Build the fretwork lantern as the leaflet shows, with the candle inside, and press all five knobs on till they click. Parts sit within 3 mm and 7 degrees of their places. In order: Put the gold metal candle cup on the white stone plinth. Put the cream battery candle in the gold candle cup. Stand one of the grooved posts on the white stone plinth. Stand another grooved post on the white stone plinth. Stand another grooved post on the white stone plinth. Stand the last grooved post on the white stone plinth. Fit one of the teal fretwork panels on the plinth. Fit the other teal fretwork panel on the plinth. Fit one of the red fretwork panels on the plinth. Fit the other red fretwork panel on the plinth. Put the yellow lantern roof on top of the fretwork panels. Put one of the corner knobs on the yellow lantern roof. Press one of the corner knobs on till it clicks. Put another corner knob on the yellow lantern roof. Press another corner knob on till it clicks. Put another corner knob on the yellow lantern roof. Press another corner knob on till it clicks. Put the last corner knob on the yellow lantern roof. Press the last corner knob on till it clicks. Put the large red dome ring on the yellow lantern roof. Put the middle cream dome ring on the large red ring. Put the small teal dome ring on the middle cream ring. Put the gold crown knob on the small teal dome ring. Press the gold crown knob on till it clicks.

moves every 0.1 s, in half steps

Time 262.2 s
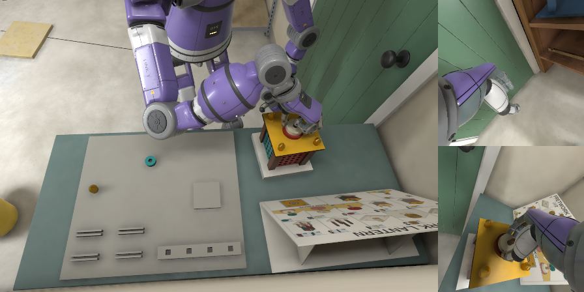C562 R555645341501600497596499472040t515517625i524571625m507572624r490543556e469636338 L579777431492600502403492524040t515481624i521426625m504426625r488425622e580658453

Rt500499500i500499500m500499500
Ri500501500m500501500
Rt500499500i500502500m500502500
Rt500498500i500503500m500503500
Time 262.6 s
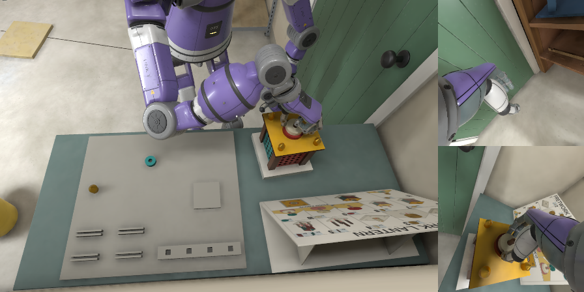C562 R555645341500600497596499472044t515515625i524573626m507574625r490543556e469636338 L579777431492600502403492524040t515481624i521426625m504426625r488425622e580658453

Rt500497500i500503500m500503500
Rt500493500i500510500m500508500r500499504
Rt500495500i500510500m500508500r500499505
Rr500499505
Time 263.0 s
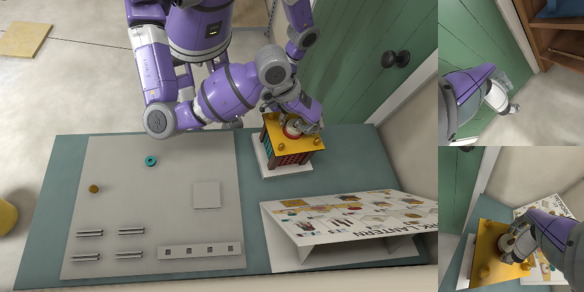C562 R555645341501600497596499472058t515509625i524582626m507581625r490542559e469636338 L579777431492600502403492524040t515481624i521426625m504426625r488425622e580658453

Rt500500499r500499505
Rr500499504
Rr500499504
hold
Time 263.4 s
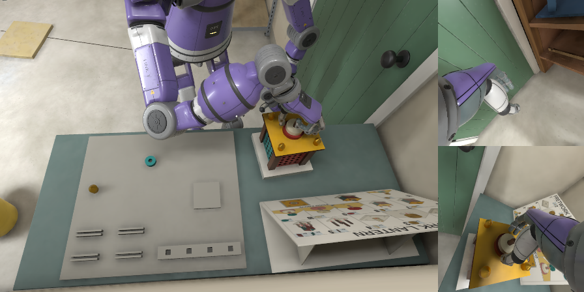C562 R555645341501600497596499472060t515509624i524584626m507584625r490541565e469636338 L579776431492600502403492524040t515481624i521426625m504426625r488425622e580658453

Rt500500501
hold
Re508510511
Re522532530
Re534546548
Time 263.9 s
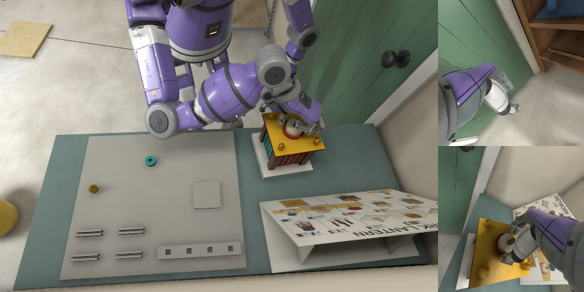C562 R555645341501600497596499473060t515509625i524584626m507584625r490540566e471639341 L579776431492600502403492524040t515481624i521426625m504426625r488425622e580658453

Re542548557
Re544542561
Re533528546
hold
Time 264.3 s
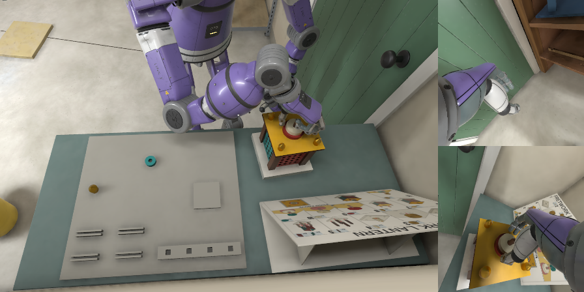C562 R555645341501600498596499473060t515509625i524584626m507584625r490540566e478648352 L579776431492600502403492524040t515481624i521426625m504426625r488425622e581658453

hold
R500500500500500502500
hold
R500498500
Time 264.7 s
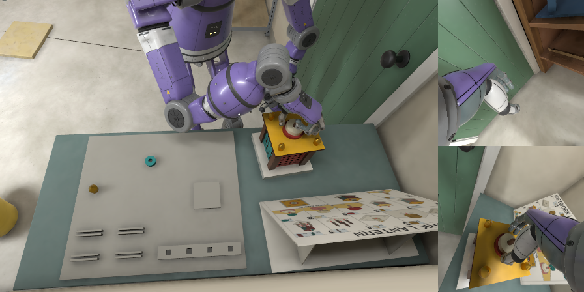C562 R555645341500600498596499472060t515509625i524584626m507584625r490540566e479648353 L579777431492600502403492524040t515481624i521426625m504426625r488425622e580658453

R500478500e502484481
R498452498e502460457
R476442490e476446437
R444446482e442444430
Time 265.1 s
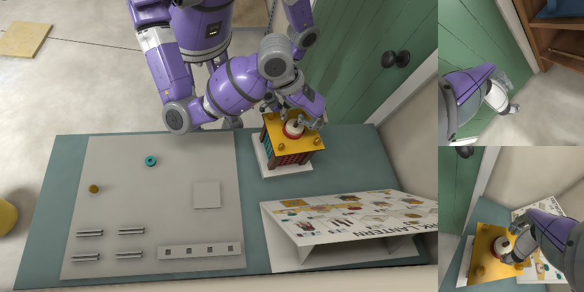C562 R553637341500600497596499472060t515509625i524584626m507584625r490540566e478641345 L579777431492600502403492524040t515481624i521426625m504426625r488425622e580658453

R414474476e400456438
R397498473e374472457
R391518474502500500500e369496487
R388526479
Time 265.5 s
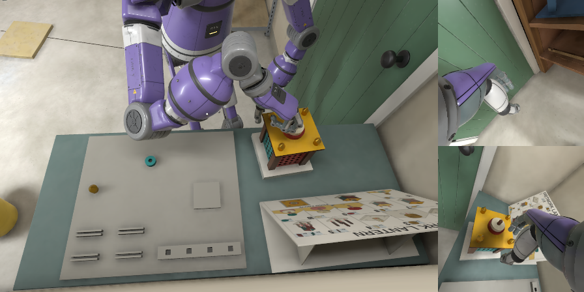C562 R534635335500600497596499472060t515509625i524584626m507584625r490540566e455635336 L579776431492600502403492524040t515481624i521426625m504426625r488425622e580658453

R389532483
R393532482502500502500
R391536484
R391536486
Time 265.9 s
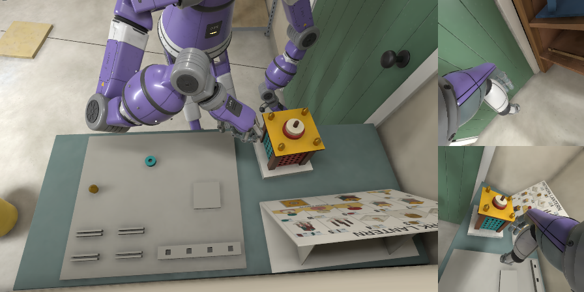C562 R511642332500600498596499472060t515509625i524584626m507584625r490540566e428637344 L579777431492600502403492524040t515481624i521426625m504426625r488425622e580658453

R392538490
R393540492e379472580
R393542494e389468589
R399540495502500502500e408470591
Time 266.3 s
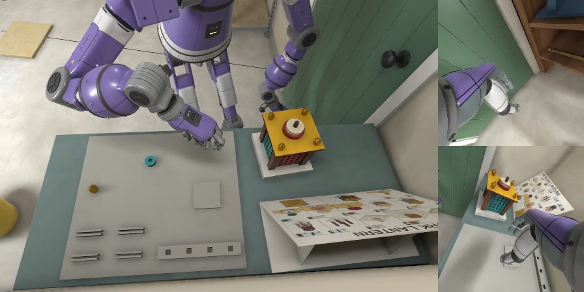C562 R489649330500600498596499472060t515509625i524584626m507584625r490540566e402632361 L578777431492600502403492524040t515481624i521426625m504426625r488425622e580658453

R398544497e432486599
R396546500e455508606
R397550504
R395550506
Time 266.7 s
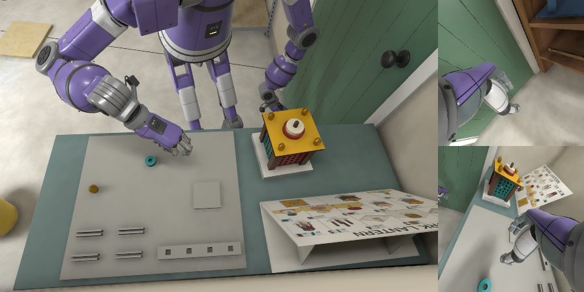C562 R468658330501600499596499473060t515509625i524584626m507584625r490540566e392632382 L579777431492600502403492524040t515481624i521426625m504426625r488425622e580658453

R400554507502502502500
R414554508
R434552509
R458546506
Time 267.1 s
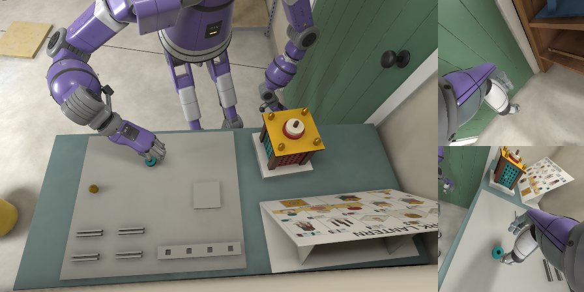C562 R450669332501600500596499472060t515509625i524584626m507584625r490540566e391636399 L578776431492600502403492524040t515481624i521426625m504426625r488425622e580658453

R478530502
R494514501
R500502500500500502500
hold
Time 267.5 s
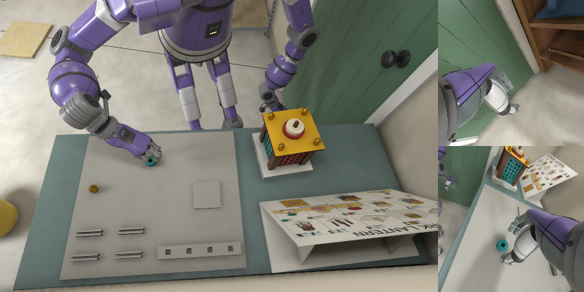C562 R447673332500600500596500472060t515509625i524584626m507584625r490540566e392636401 L579776431492600502403492524040t515481624i521426625m504426625r488425622e580658453

R500500500i500499500m500499501
R506512499t500504500i500495500m500495501
R511526496m500495500
R511538494i500495500m500495500
